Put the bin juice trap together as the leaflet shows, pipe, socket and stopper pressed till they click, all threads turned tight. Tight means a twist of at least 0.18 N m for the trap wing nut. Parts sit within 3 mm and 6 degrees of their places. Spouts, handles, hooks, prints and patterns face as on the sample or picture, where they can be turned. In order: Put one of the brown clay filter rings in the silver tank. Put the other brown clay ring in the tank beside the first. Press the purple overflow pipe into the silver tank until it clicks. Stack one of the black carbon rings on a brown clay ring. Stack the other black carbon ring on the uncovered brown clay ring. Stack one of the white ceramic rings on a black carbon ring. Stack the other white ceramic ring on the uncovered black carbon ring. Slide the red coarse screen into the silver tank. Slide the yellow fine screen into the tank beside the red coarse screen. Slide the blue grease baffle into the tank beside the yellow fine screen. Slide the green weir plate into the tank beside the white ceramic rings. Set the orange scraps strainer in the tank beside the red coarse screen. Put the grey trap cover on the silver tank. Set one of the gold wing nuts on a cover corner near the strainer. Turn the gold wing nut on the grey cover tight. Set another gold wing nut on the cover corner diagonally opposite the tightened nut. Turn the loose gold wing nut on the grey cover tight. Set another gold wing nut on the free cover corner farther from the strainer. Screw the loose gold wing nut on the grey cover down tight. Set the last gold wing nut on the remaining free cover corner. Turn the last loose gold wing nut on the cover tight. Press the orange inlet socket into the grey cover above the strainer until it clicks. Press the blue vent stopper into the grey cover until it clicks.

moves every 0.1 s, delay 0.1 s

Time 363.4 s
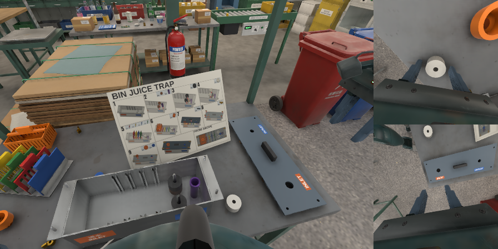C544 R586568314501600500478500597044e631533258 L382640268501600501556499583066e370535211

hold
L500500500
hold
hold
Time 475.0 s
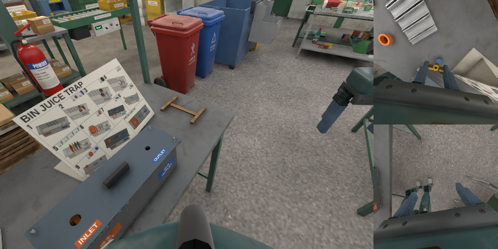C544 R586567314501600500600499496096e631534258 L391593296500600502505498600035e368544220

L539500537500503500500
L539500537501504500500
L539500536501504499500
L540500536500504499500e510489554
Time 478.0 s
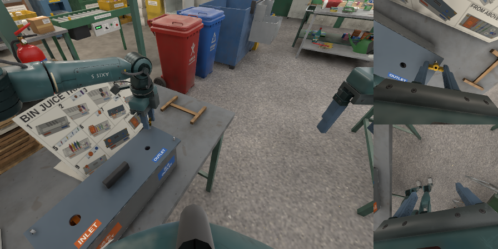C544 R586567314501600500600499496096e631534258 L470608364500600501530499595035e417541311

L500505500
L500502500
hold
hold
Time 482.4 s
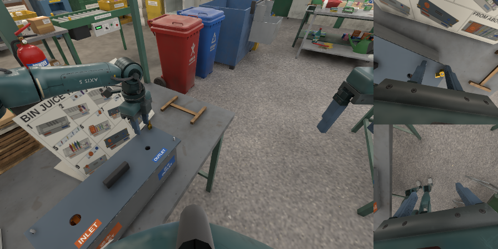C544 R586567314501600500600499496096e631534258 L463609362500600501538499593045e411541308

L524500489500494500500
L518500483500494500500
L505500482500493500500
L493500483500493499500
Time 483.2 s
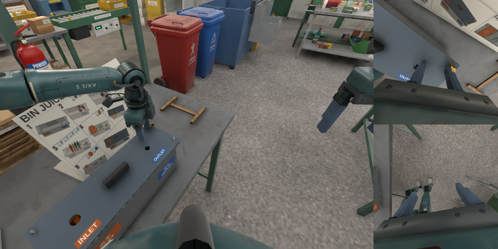C544 R586567314501600500600499496096e631534258 L467609354500600502518498598046e408541307

L498500516500493500500
L509500516500493500500
L518501512500493501500
L525501504500494500500
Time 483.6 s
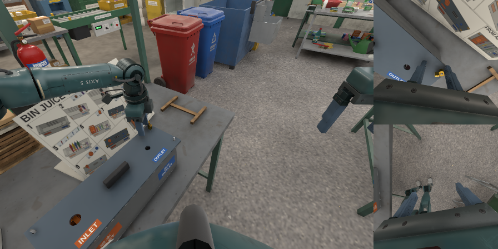C544 R586567314501600500600499496096e631534258 L466609361500600501506499600046e411541308

L525500495501494500500
L520500488501494500500
L509500483500494500500
L497500482499494499500
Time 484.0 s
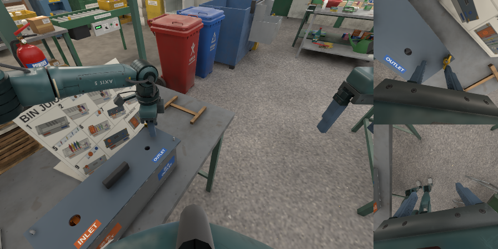C544 R586567314501600500600499496096e631534258 L474610358499600502496498600046e416541310

L487500486499493500500
L480500493500493500500e482494492
L479500502500493500500
L483500510500493500500
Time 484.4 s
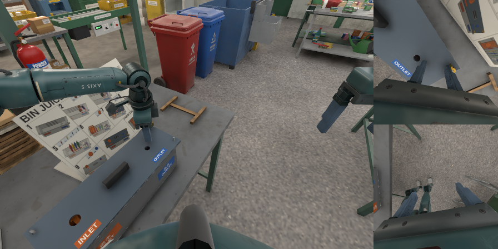C544 R586567314501600500600499496096e631534258 L469610354500600502487498599046e410540308

L493501515500493501500
L502501519500493500500
L502501519
L501502516500499500500
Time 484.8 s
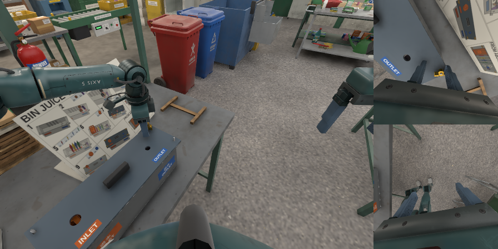C544 R586567314501600500600499496096e631534258 L467610360500600501477499597045e411541308

L504504511
L510505506500500500479
L509504503
hold
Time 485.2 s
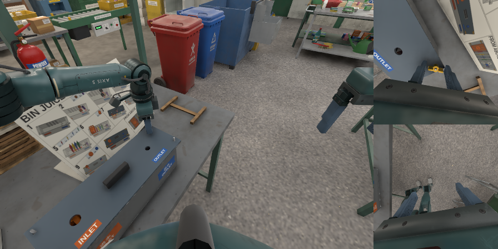C544 R586567314501600500600499496096e631534258 L469611364500600501477499597039e416542310

hold
L500501499500504500500
L500501499500521500500
L500501499500538500500
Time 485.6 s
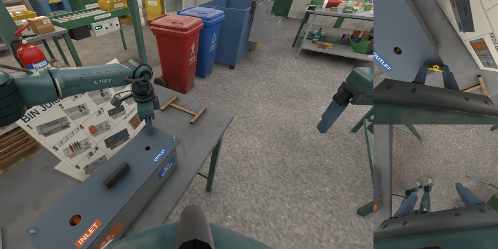C544 R586567314501600500600499496096e631534258 L469612365500600501482499598035e417542311

L500500499500544500500
L500500499500542500500
L500500499500536500500
L500500499500529500500
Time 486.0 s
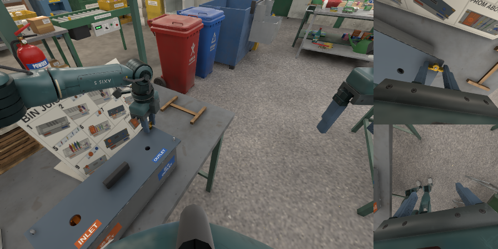C544 R586567314501600500600499496096e631534258 L469612365499600502543499590035e417543311

L500500499500518499500
hold
hold
hold
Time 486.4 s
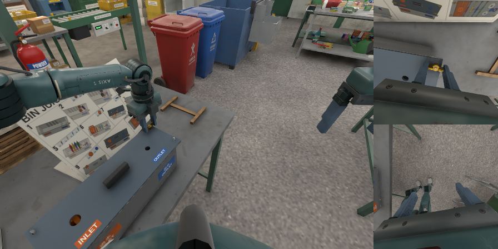C544 R586567314501600500600499496096e631534258 L469612365500600502560499580035e417543310

L500500499500507500500
L500500499500512500500
L500500499500510500500
hold
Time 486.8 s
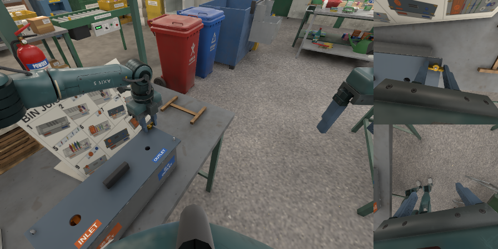C544 R586567314501600500600499496096e631534258 L469612365500600502566499575035e417543310

hold
L500500500499502500513
hold
L500500500
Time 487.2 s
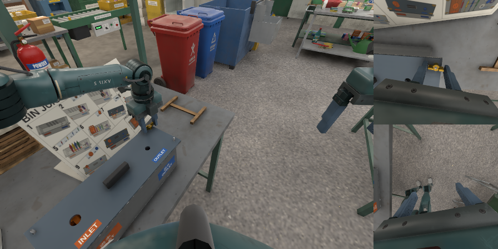C544 R586567314501600500600499496096e631534258 L470612365500600501569499573044e417543311

hold
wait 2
L500499500
L500493500
L500486500
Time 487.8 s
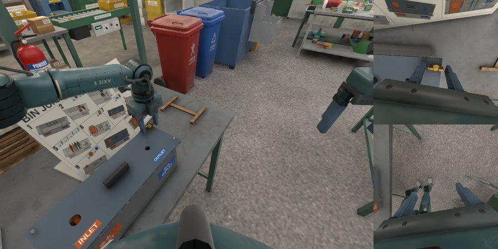C544 R586567314501600500600499496096e631534258 L470611364500600501569499572048e417543311

L500484500
L500487500
L500492500
hold
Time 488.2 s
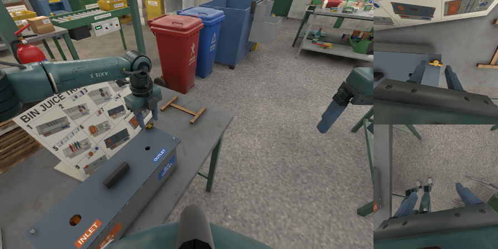C544 R586567314501600500600499496096e631534258 L470605364500600501569499572048e416541310

hold
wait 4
L500500500500490500500
L500500500500479500500
L500501500501469500500
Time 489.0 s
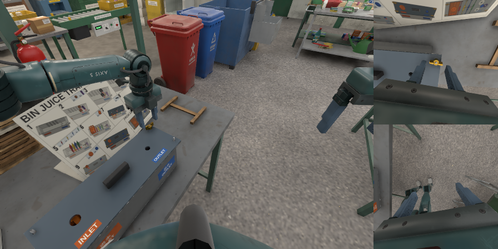C544 R586567314501600500600499496096e631534258 L470605364500600501565499576048e416540310

L500501500501460500500e500497501
L500501500500455500500
L501500501500453500500
L500501500500453500500
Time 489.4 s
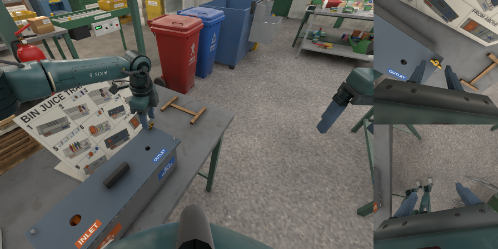C544 R586567314501600500600499496096e631534258 L470605364500600502514498599048e416540310

L500500500500453500500
L500500500500453500500
L500501500500453500500
L500501500500453500500
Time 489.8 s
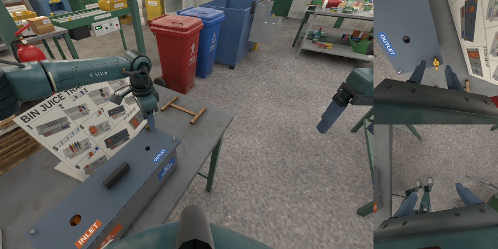C544 R586567314501600500600499496096e631534258 L470606364500600502446498584048e416540310

L500501500500453500500e500496501
L500500500500453500500
L500500500500453500500
L499501500500453500500
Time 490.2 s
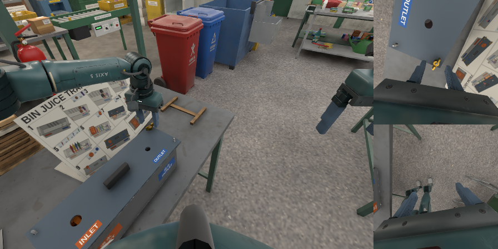C544 R586568314501600500600499496096e631534258 L470607365500600502404500528048e417539310

L499501500500453500500
L500500500500453500500
L500500500500455500500
L500502501500461500500
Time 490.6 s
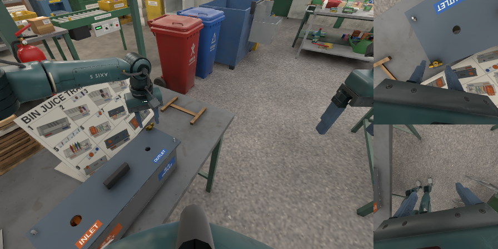C544 R586568314501600500600499496096e631534258 L469607364500600502409501459048e416539310

L500505501500470500500
L500512500500483500500
L500517500500494500477
L500512500
